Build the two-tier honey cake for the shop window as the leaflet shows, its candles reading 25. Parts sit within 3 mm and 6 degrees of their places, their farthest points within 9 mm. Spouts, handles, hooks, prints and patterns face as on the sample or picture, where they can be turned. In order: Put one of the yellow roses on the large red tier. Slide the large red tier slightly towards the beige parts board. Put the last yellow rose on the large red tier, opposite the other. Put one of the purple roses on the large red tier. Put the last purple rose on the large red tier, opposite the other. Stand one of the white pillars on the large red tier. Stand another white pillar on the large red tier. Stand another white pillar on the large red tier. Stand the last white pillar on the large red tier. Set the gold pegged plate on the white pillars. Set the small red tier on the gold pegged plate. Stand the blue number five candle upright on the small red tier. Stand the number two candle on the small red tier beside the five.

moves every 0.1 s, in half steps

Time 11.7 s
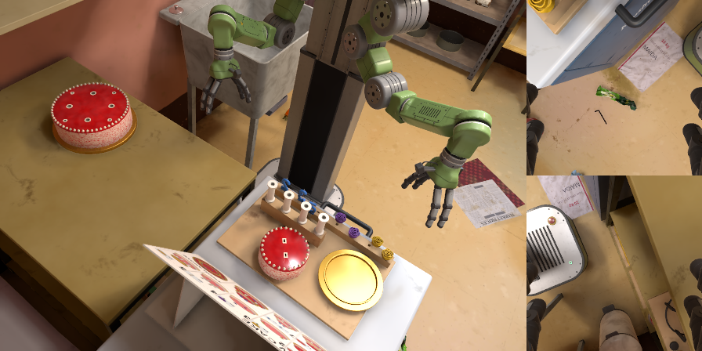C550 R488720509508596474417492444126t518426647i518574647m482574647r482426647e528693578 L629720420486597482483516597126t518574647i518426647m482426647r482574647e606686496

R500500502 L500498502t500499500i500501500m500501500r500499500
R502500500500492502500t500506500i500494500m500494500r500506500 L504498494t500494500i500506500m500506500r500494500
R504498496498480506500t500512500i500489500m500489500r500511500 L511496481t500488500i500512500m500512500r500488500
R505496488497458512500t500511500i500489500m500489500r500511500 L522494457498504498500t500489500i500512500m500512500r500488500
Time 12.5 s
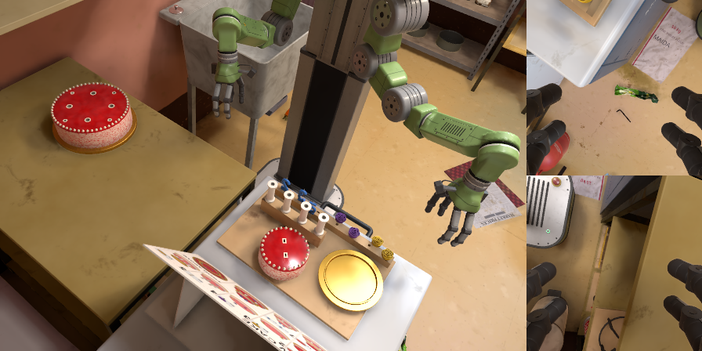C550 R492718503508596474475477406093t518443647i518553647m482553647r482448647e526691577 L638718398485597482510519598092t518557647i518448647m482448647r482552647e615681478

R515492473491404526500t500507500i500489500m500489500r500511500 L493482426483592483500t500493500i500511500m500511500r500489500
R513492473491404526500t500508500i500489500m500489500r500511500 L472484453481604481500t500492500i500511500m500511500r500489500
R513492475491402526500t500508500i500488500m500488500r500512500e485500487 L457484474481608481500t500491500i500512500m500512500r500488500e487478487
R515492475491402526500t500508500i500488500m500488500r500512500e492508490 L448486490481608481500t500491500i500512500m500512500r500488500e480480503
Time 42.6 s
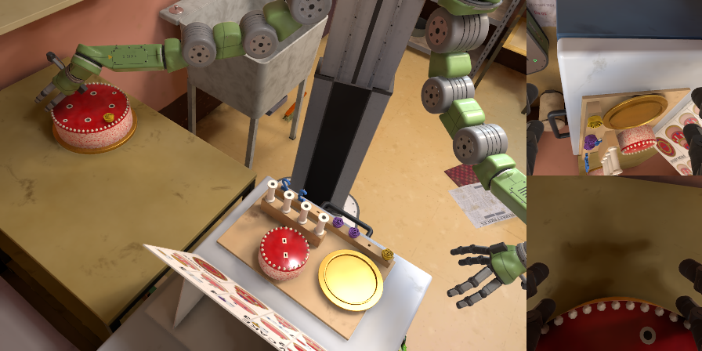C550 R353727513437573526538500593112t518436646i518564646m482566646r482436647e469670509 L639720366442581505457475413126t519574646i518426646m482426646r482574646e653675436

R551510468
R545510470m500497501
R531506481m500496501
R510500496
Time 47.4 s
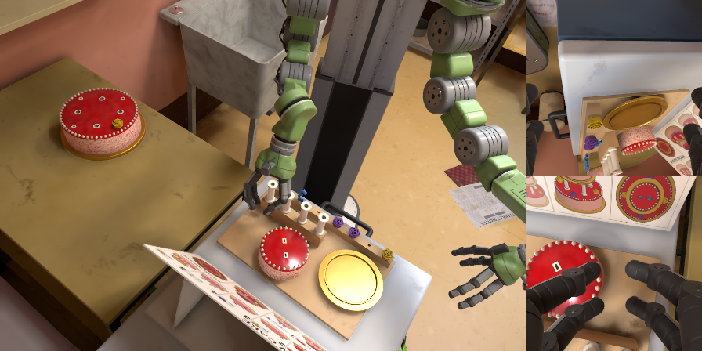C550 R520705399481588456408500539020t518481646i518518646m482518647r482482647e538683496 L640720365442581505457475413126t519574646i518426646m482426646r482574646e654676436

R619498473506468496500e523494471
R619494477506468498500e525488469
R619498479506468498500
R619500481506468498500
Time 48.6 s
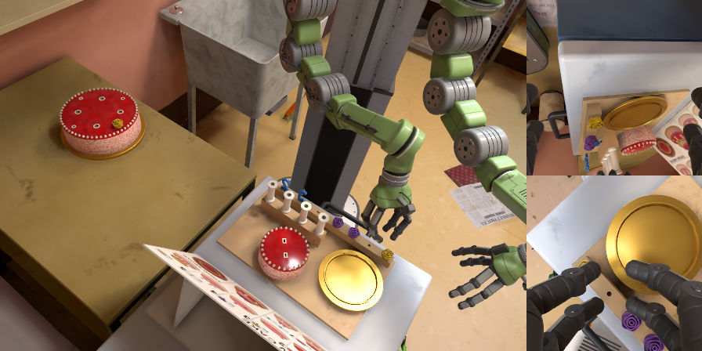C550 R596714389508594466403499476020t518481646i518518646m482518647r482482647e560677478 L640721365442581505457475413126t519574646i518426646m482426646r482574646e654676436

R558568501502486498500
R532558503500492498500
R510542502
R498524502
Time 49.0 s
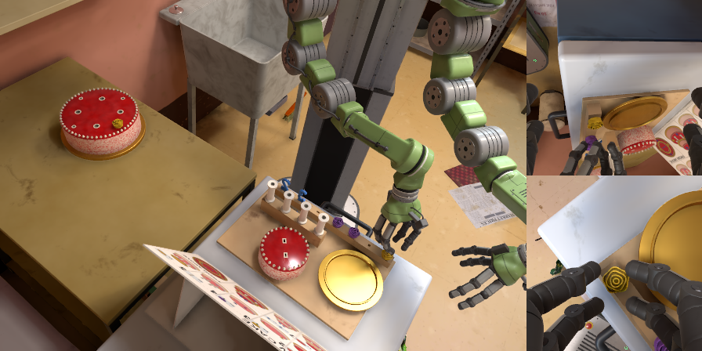C550 R605726389510594467405499469020t518481646i518518646m482518647r482482647e563681477 L640721365442581505457475413126t519574646i518426646m482426646r482574646e654676436

R496508502500500498500
hold
hold
hold
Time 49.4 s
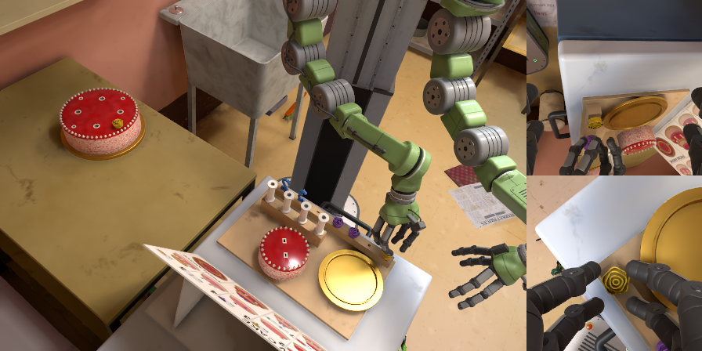C550 R605727389511594468405500469020t518481646i518518646m482518647r482482647e563681477 L640721365442581505457475413126t519574646i518426646m482426646r482574646e654676436

hold
R496498504
R494496504
hold
hold
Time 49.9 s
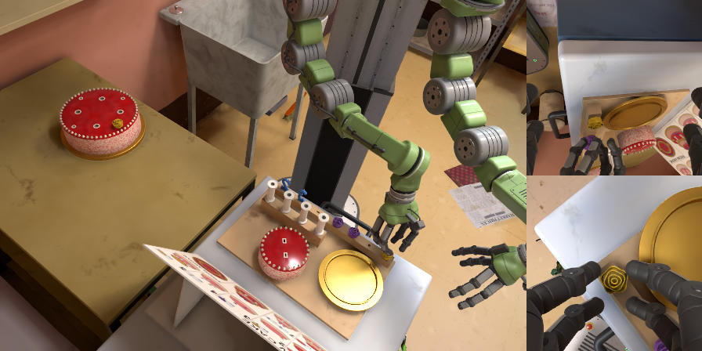C550 R604727389511594467405500469020t518481646i518518646m482518647r482482647e562681478 L640721365442581505457475413126t519574646i518426646m482426646r482574646e654676436

hold
R498508502
R498518502
R498528504
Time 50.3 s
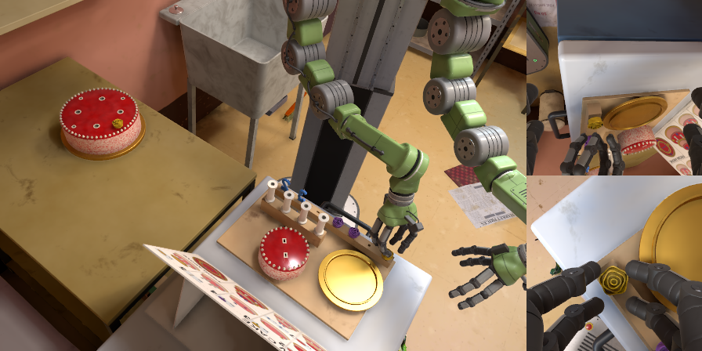C550 R604729389510594468405500469020t518481646i518518646m482518647r482482647e562682478 L640721365442581505457475413126t519574646i518426646m482426646r482574646e654676436

R500530502t500502500i500497500m500497500r500503500
R500530504t500504500i500495500m500495500r500505500
R498520502m500495500
R498512504t500504500i500495500m500495500r500505500
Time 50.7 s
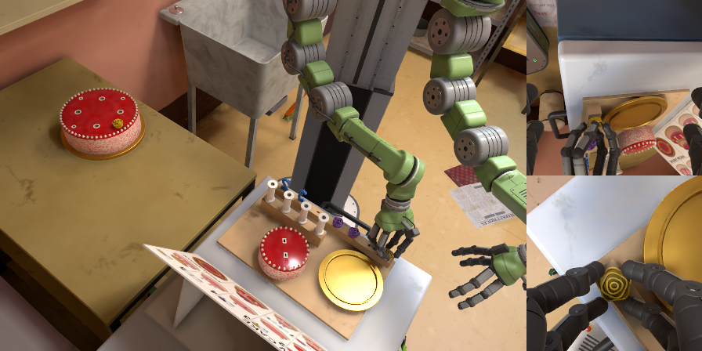C550 R604735389510594468405500469012t518485646i518513647m482514646r482487647e562684478 L640721365442581505457475413126t519574646i518426646m482426646r482574646e654676436

Rt500504500i500495500m500495500r500505500
Rt500504500i500495500m500495500r500505500
Rt500504501i500495500m500495500r500505500
Rt500504501i500495500m500495500r500505500
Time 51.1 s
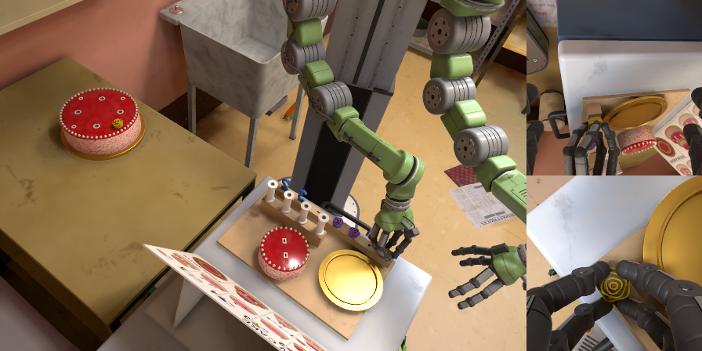C550 R604735389510594467405500469003t518490647i518509647m482510647r482491647e562684478 L640721365442581505457475413126t519574646i518426646m482426646r482574646e654676436

Rt500504500i500500499m500495500r500505500
Rt500504499i500498499m500497499r500503499
Rt500504498i500492497m500494497r500507497
Rt500507496i500485494m500488494r500513493
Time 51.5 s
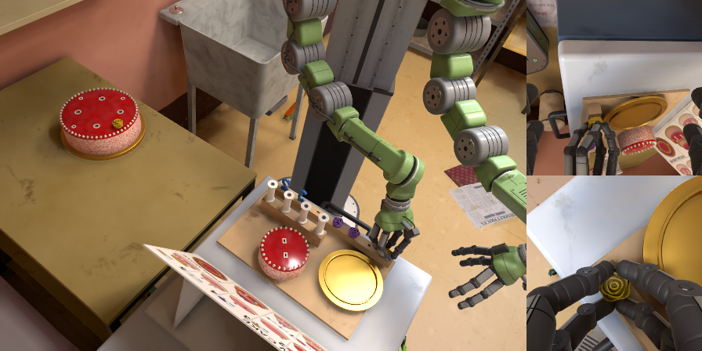C550 R604735389510594467405500469000t519493646i518509647m482508646r482493647e562684478 L640721365442581505457475413126t519574646i518426646m482426646r482574646e654676436

Rt500509495i500482492m500485493r500516492
R498494504
R498484504r500514493
R500468502t499506497i500486493m500489495r500512494
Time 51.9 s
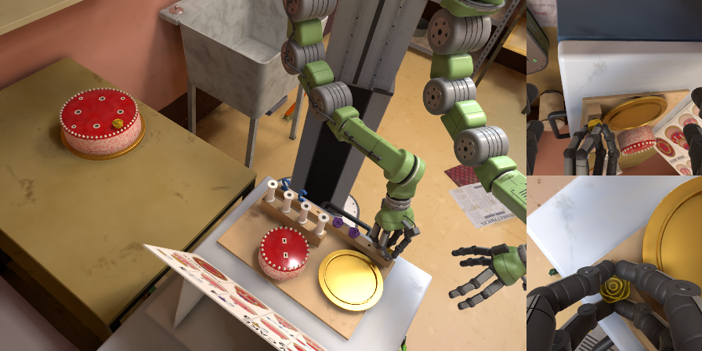C550 R604733389511594467405500469000t519494645i518508647m482506646r482494646e562684478 L640721365442581505457475413126t519574646i518426646m482426646r482574646e654676436

R500460502t499505498i500488495m500492496r500510496
R498464504
R498474504
hold
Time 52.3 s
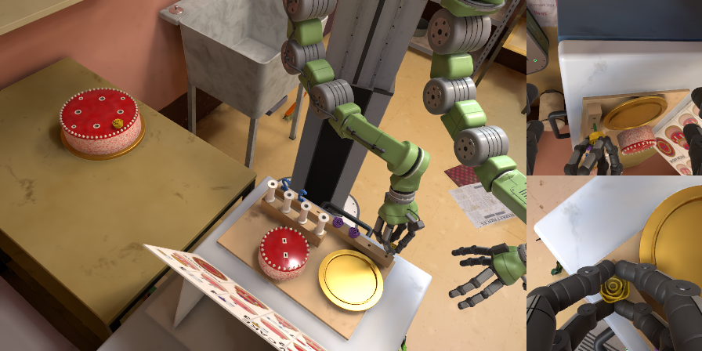C550 R604727389511594467405500469000t519494646i518508647m482506646r482494646e562682478 L640721365442581505457475413126t519574646i518426646m482426646r482574646e654676436

hold
hold
R498498502
R496496502
R486490503498502500500
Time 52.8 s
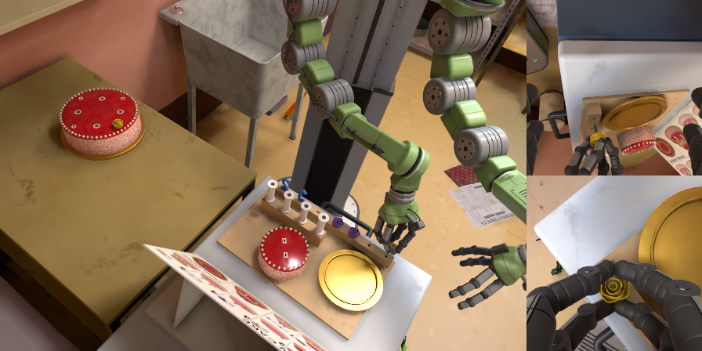C550 R604726389511594467405500469000t519494646i518508647m482506646r482494646e562682478 L640721365442581505457475413126t519574646i518426646m482426646r482574646e654676436

R472482503498506500500
R450468506496512498500
R430454507494516496500
R412444508494520498500
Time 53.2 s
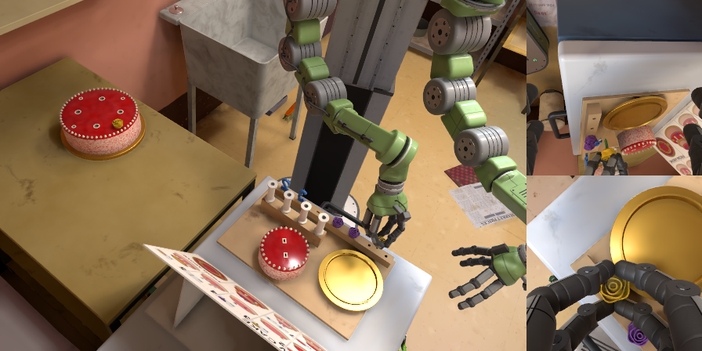C550 R592719390509593463402501478000t519494646i518508647m482506646r482494646e558682481 L640721365442581506457475413126t519574646i518426646m482426646r482574646e654676436

R400434508494522498500t499506497i500486493m500489495r500512494
R396432511494524498500t499507496i500485492m500488494r500514493
R394434513494526498500t499508496i500484492m500487494
R393438515494526498500
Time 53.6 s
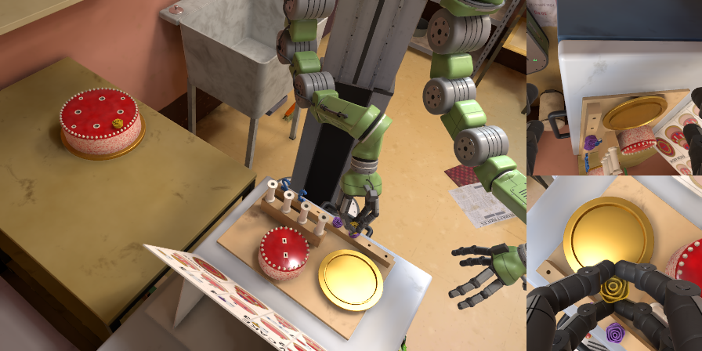C550 R571706391504591458400502495000t520494645i518508647m482506646r482494646e551681485 L640721365442581506457475413126t519574646i518426646m482426646r482574646e654676436

R389446517492528500500
R385466521492530500500
R379484523494530500500
R377498525494530500500e469508529
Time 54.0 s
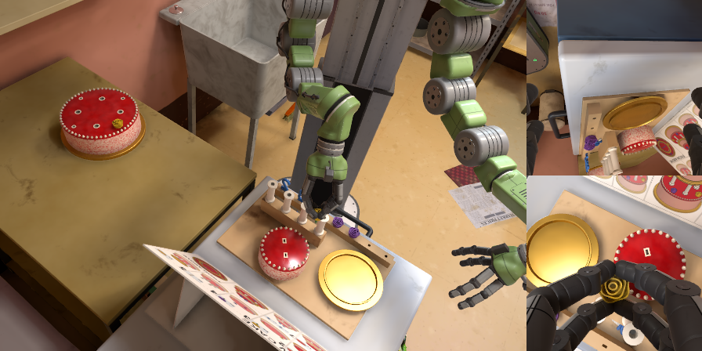C550 R547699395496588453401503515000t520495645i518508647m482506646r482494646e544682491 L640721365442581505457475413126t519574646i518426646m482426646r482574646e654676436

R377502527494532500500e473508533
R379504531494532502500
R379502535494532502500
R382504537496532502500
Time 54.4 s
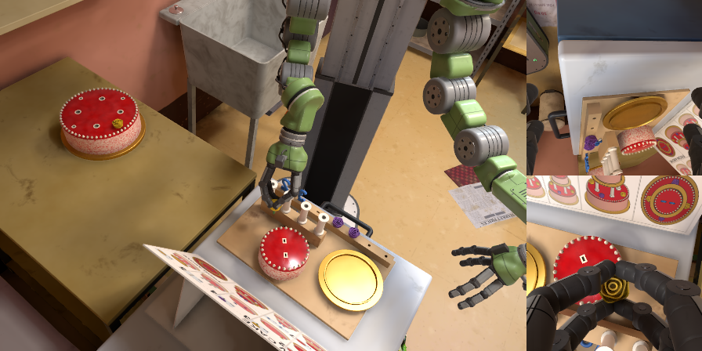C550 R522700401485586451407504536000t520495645i518508647m482506646r482494646e538684498 L640721365442581505457475413126t519574646i518426646m482426646r482574646e654676436

R382504539496532502500
R382504541496532502500
R384504545498532502500
R386504547498532502500
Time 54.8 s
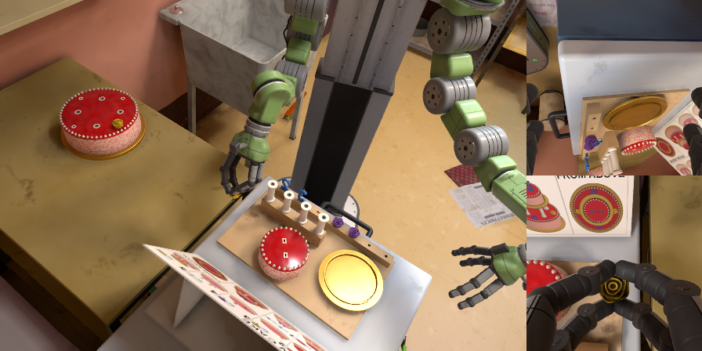C550 R497701409474585454418505556000t520495645i518508647m482506646r482494646e535686501 L640721365442581505457475413126t519574646i518426646m482426646r482574646e654676436

R386502551498532502500
R388502553498532502500
R390502555498532502500
R390504557500532502500
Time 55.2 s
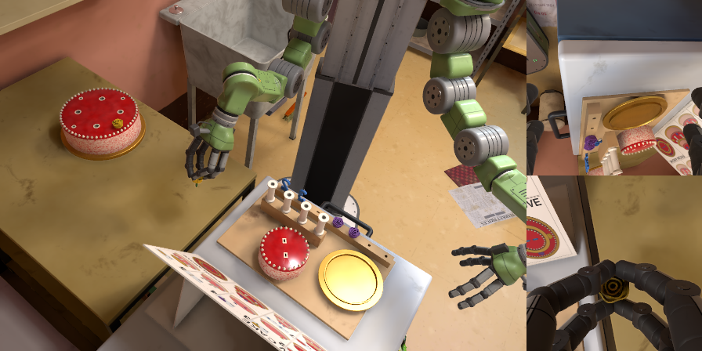C550 R474702419464584460432506573000t520495645i518508647m482506646r482494646e531687503 L640721365442581505457475413126t519574646i518426646m482426646r482574646e654676436

R393504561500534500500
R395504565500534500500
R395502567500532500500
R397502569502532500500
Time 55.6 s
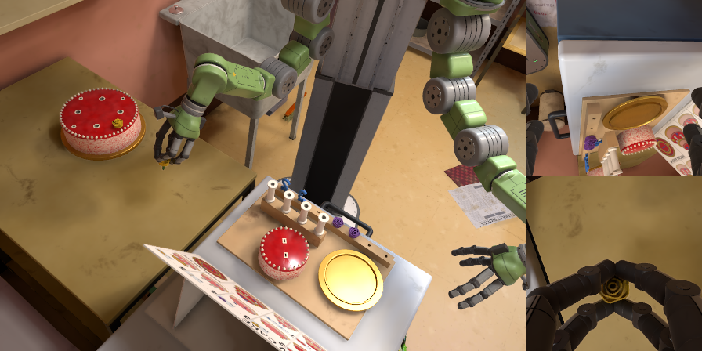C550 R451703433456584469451506587000t520495645i518508647m482506646r482494646e525686503 L639721365442581505457475413126t519574646i518426646m482426646r482574646e654676436

R399502571502532500500
R401502574502532500500
R403502576502532498500
R405502578502532498500
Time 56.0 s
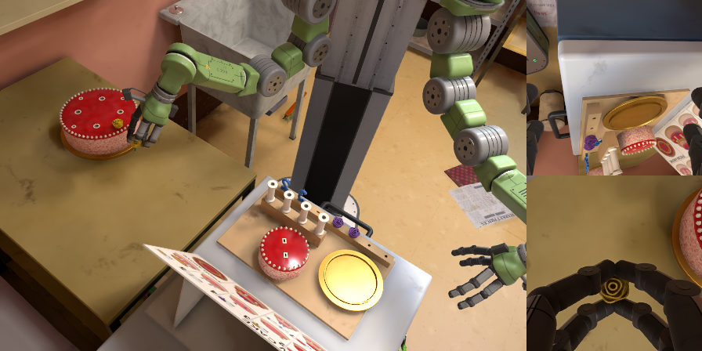C550 R430703448452586481472506596000t520495645i518508647m482506646r482494646e516685502 L639720365442581505457475413126t519574646i518426646m482426646r482574646e654676436

R407502580502530498500
R408502582502530498500
R410500584502532496500
R412500586502532496500
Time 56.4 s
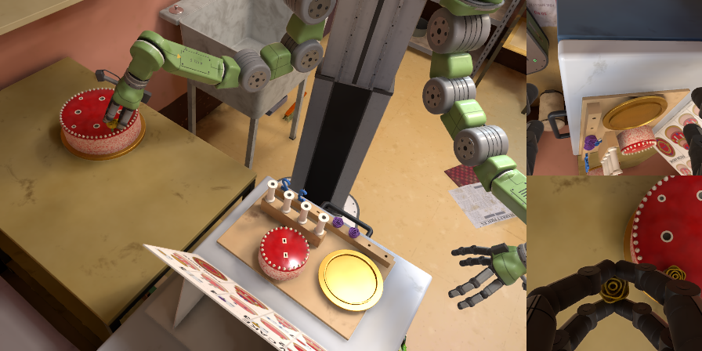C550 R411704465452587493494505600000t520495645i518507647m482506646r482494646e505681502 L639720365442581505457475413126t519574646i518426646m482426646r482574646e654676436

R414502588502530496500
R416502590502530496500
R418502592502530494500
R420500594502530494500
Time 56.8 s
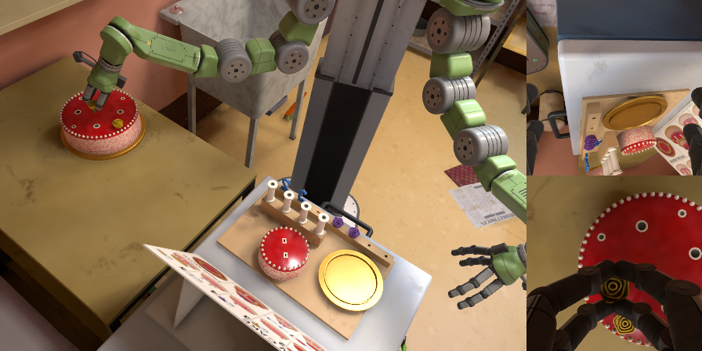C550 R393705484456590504516504599000t520495645i518507647m482506646r482494646e492676504 L639720365442581505457475413126t519574646i518426646m482426646r482574646e654676436

R422500596502530494500
R424500597502528494500
R428504593502528494500
R442516581502524494500
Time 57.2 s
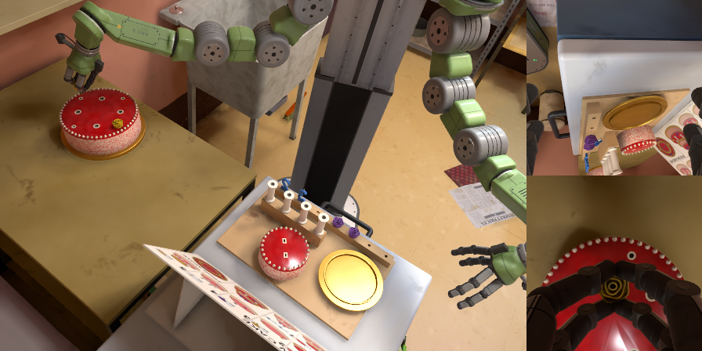C550 R377706504463592514536501593000t520495645i518507647m482506646r482494646e477666508 L639720365442581505457475413126t519574646i518426646m482426646r482574646e654676436

R457530564500518496500
R476536535500510498500
R491532512
R500518500
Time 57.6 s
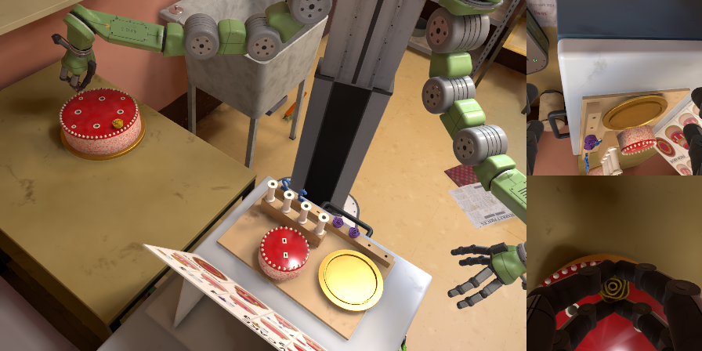C550 R372714510466593516542500591000t520495645i518507647m482506646r482494646e470663511 L639720366442581505457475413126t519574646i518426646m482426646r482574646e654676436

Rt499504498i500489495m500492496r500510496
R504498500500500502500
hold
hold
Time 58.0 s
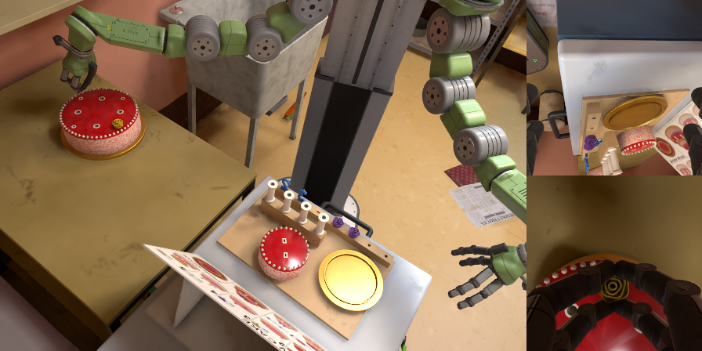C550 R372714510465592516542500591000t520495645i518507647m482506646r482494646e470664511 L639720365442581505457475413126t519574646i518426646m482426646r482574646e654676436

hold
hold
R504498500
R506498500
hold
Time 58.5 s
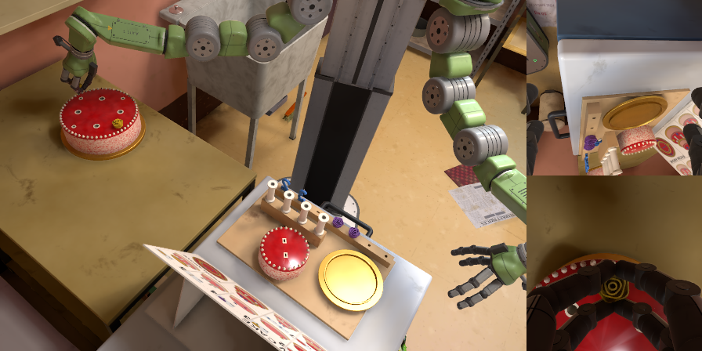C550 R373714510465592516542500591000t520495645i518507647m482506646r482494646e471664511 L639720365442581505457475413126t519574646i518426646m482426646r482574646e654676436

hold
hold
R504506502500500496500
R504516502500500494500
R502520502
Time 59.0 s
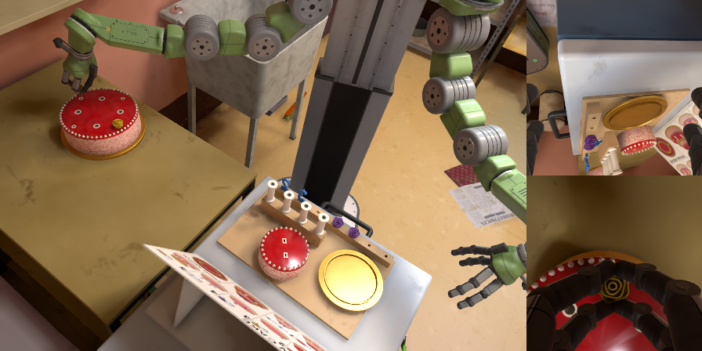C550 R373716510467593516542499591000t520495645i518507647m482506646r482494646e470664511 L639720365442581505457475413126t519574646i518426646m482426646r482574646e654676436

R502520502500500498500
R502520502
R504520502
R504524502
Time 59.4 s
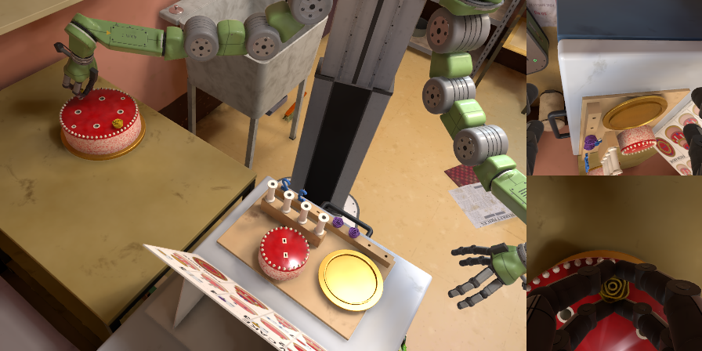C550 R373719510467593516542499591000t520495645i518508647m482506646r482494646e469664511 L639720365442581505457475413126t519574646i518426646m482426646r482574646e654676436

R504536502t499505498i500487494m500491496r500512495
R502542500t499506497i500486493m500489495r500513494
R502542500t499507496i500484492m500488494r500514493
hold
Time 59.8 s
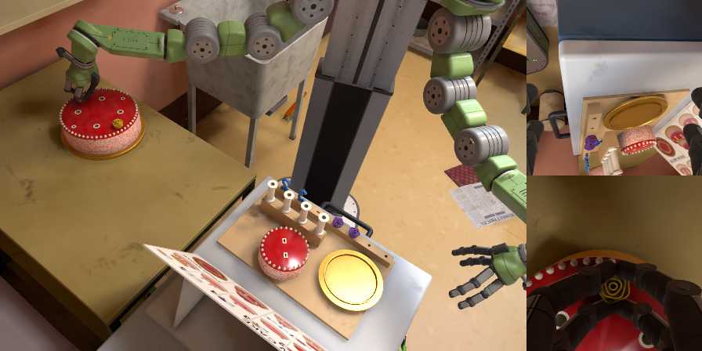C550 R373723510467593516542499591000t520495645i518508647m482506645r482494645e469666511 L640721365442581505457475413126t519574646i518426646m482426646r482574646e654676436

R504526502
hold
hold
R504518502
R504512502t499506497i500484493
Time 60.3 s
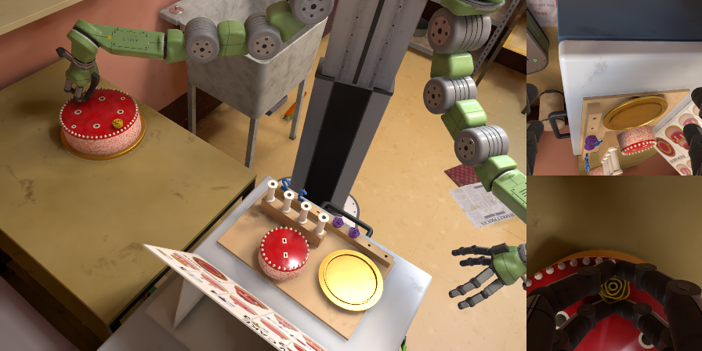C550 R373723510467593516542499591000t520495645i518508647m482505645r482494645e469666511 L640721365442581505457475413126t519574646i518426646m482426646r482574646e654676436

R504506502t499502499i500490495m500494497r500508497
R504500502t499494501i500502498m500504500r500497500
Rt499488502i500509500m500511502r500489502
R504498500t499487501i500511500m500512501r500488501
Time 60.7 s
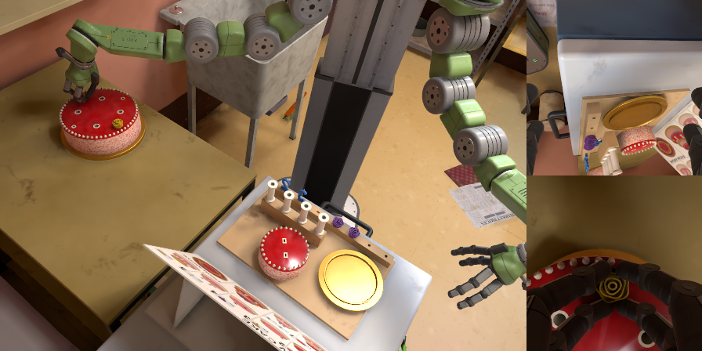C550 R373723510468593516542499591008t519487646i518512646m482511646r482490645e469666511 L639720365442581505457475413126t519574646i518426646m482426646r482574646e654676436

Rt499488501i500511501m500510502r500487502
Rt499495500i500505500m500507501r500489501
Rt500500501i500501500m500502500r500492501
Rt500502500m500501500
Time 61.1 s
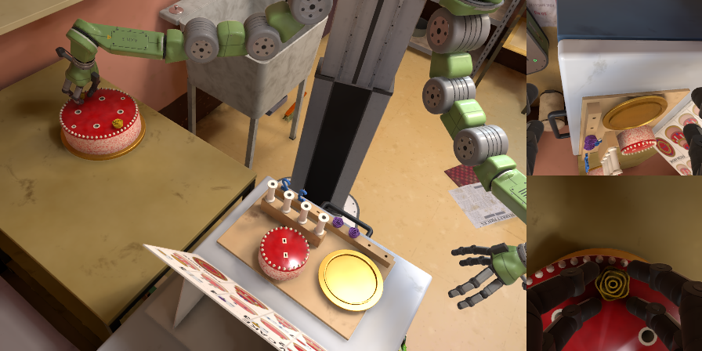C550 R373723510468593516542499591022t518481647i518519646m482518646r482480646e469666511 L639720365442581505457475413126t519574646i518426646m482426646r482574646e654676436

R502498502
R502486502r500497501
R506470498500498500500r500498501
R515452481500494502500r500503500
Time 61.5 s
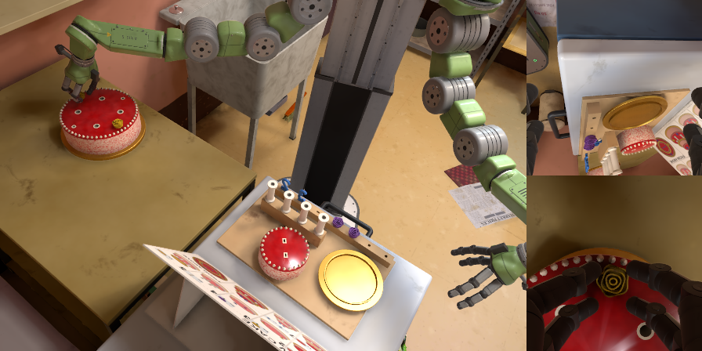C550 R374720509468593516541499591020t518482646i518518646m482518646r482477647e470665511 L639720365442581505457475413126t519574646i518426646m482426646r482574646e654676436

R530446461500490504500r500504500
R547458436500486508500
R562474419498480510500r500503500e563534473 Le500502498
R570486411498476510500
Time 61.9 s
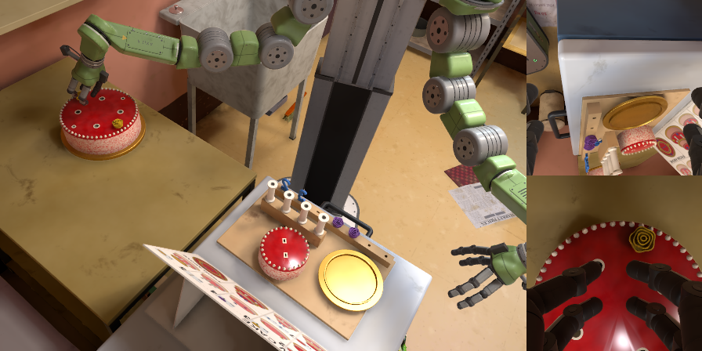C550 R384712495461591511530501595020t518482646i518518646m482518646r482481647e479670507 L639720365442581505457475413126t519574646i518426646m482426646r482574646e654676436

R572488409498476508500
R574492411498474508500
R576492413498474508500
R578494416498474506500
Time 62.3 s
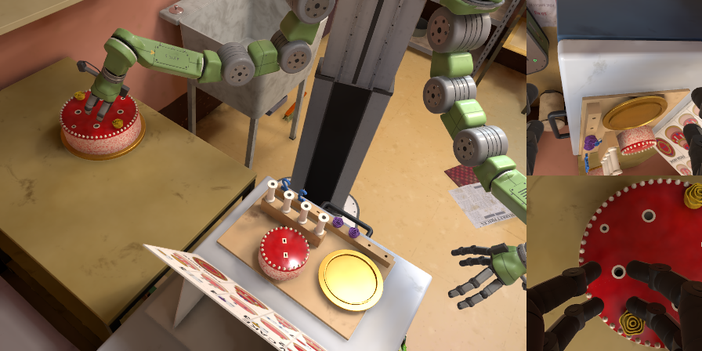C550 R399710477454589503512504599020t518482646i518518646m482518646r482482647e494678503 L639720365442581505457475413126t519574646i518426646m482426646r482574646e654676436

R580494418498474506500
R583496420498472506500
R585496422496472504500
R587496424496472504500
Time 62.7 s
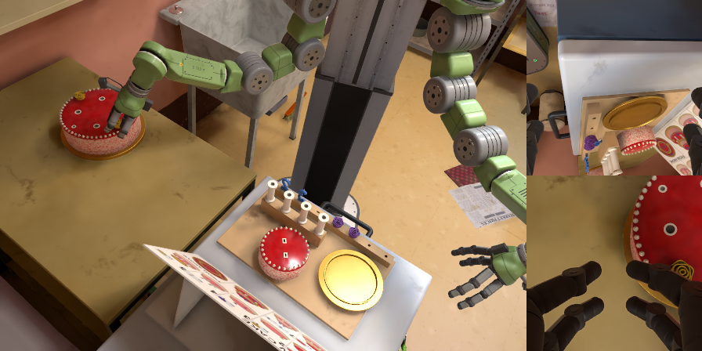C550 R416709460450586492493505600020t518482646i518518646m482518646r482482647e507683502 L639720365442581505457475413126t519574646i518426646m482426646r482574646e654676436

R587496426498470504500
R589496430498470504500
R591496434498470502500
R593496436498470502500
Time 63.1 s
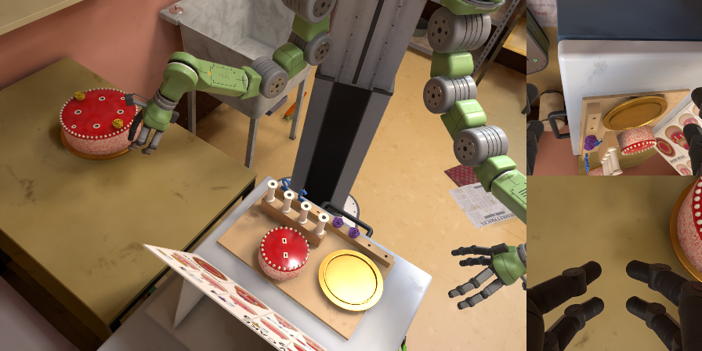C550 R435708445451585481472505596020t518482646i518518646m482518646r482482647e518687503 L639721365442581505457475413126t519574646i518426646m482426646r482574646e654676436

R593494440498470502500
R598496442500468500500
R600496446500468500500
R600496450500466500500
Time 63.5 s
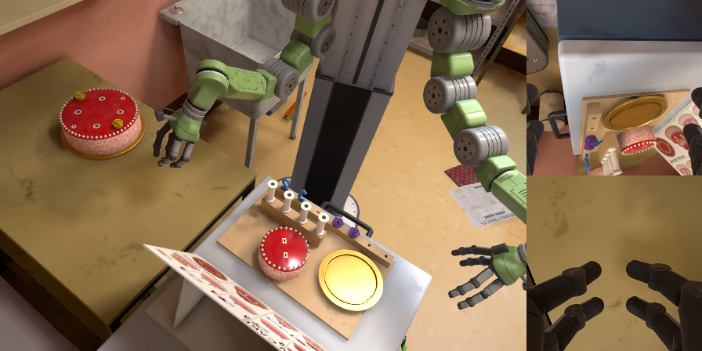C550 R455707433455584470451505587020t518482646i518518646m482518646r482482647e527688505 L639721365442581505457475413126t519574646i518426646m482426646r482574646e654676436

R600496452500466500500
R602494455500466498500
R604496459502466498500
R604496461502466498500
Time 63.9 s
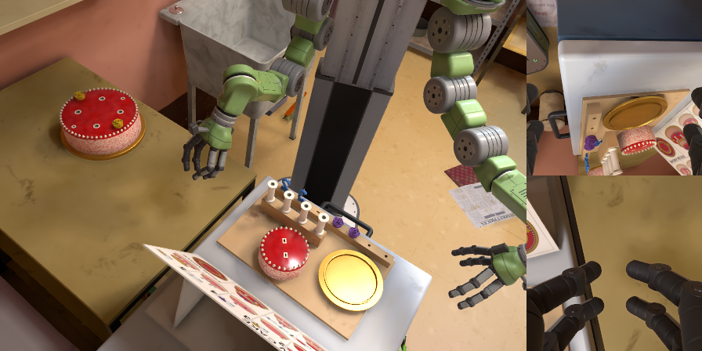C550 R475706424462584462434504575020t518482646i518518646m482518646r482482647e533689508 L639721365442581505457475413126t519574646i518426646m482426646r482574646e654676436

R607494465502466498500
R607494469504464498500
R609494471504464498500
R609496475504464496500
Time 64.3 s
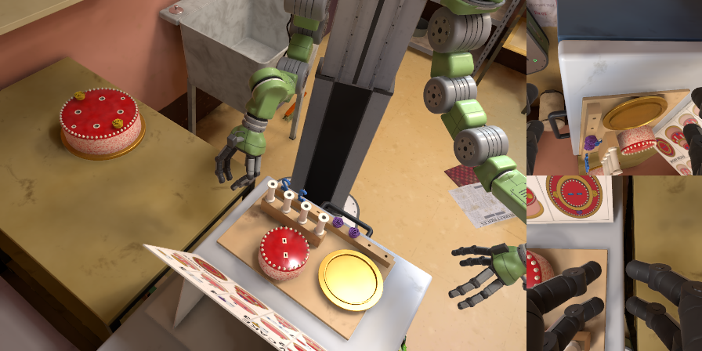C550 R500705416474586456416502554020t518482646i518518646m482518646r482482647e536688509 L640721365442581505457475413126t519574646i518426646m482426646r482574646e654676436

R609496479506464496500
R609496483506464498500
R611496485506464498500
R612498487508462498500
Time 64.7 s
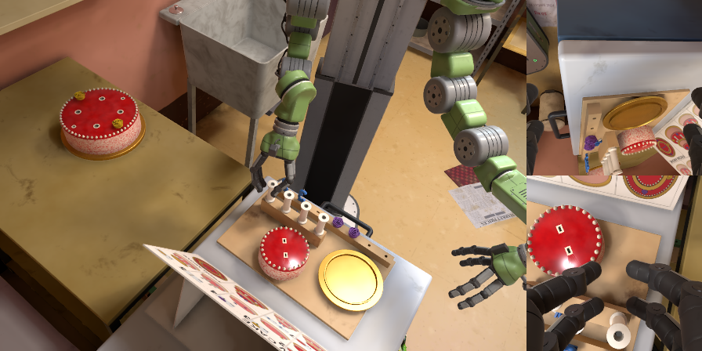C550 R524705413486588455405501531020t518482646i518518646m482518646r482482647e539687509 L640721365442581505457475413126t519574646i518426646m482426646r482574646e654676436

R612498489508462498500
R612500493508464498500e513504477
R610504497508464498500e515510469 Le500494498
R610512499510464500500e517506473
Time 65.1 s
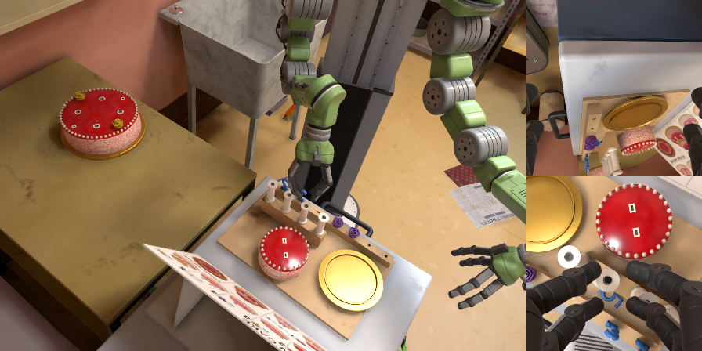C550 R548705411498591458400500505020t518482646i518518646m482518646r482482647e541687505 L640720365442581505457475413126t519574646i518426646m482426646r482574646e654676436

R606522501510464500500e517498479
R600542504510466500500e517506485
R590558504508472500500e516514491
R570570505506478500500
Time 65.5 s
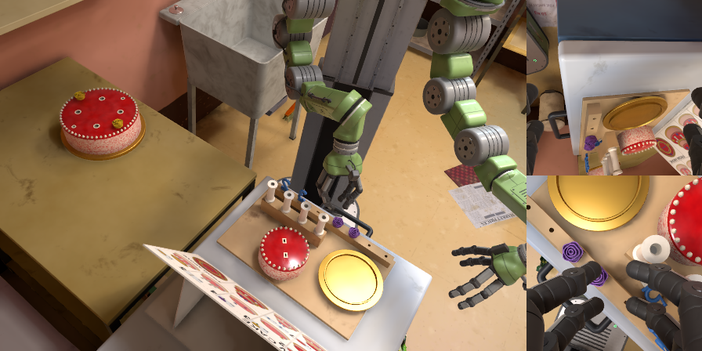C550 R569715412505594465401499483020t518482646i518518646m482518646r482482647e545688502 L640721365442581505457475413126t519574646i518426646m482426646r482574646e654676436

R546572506504484498500
R522560505
R508542502
R500520502
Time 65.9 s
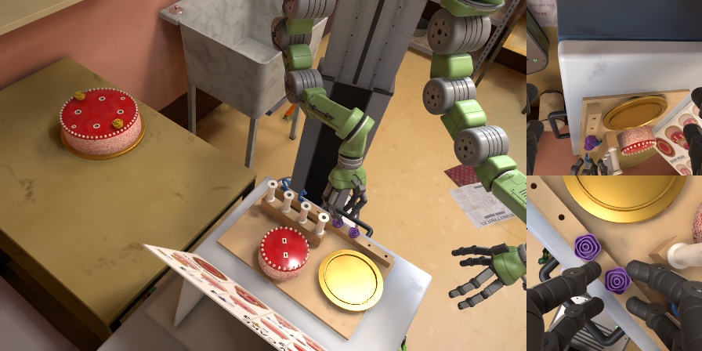C550 R574726412508594467403500478020t518482646i518518646m482518646r482482647e546692503 L640721365442581505457475413126t519574646i518426646m482426646r482574646e654676436

hold
R498500502500500500500
R498500502
hold
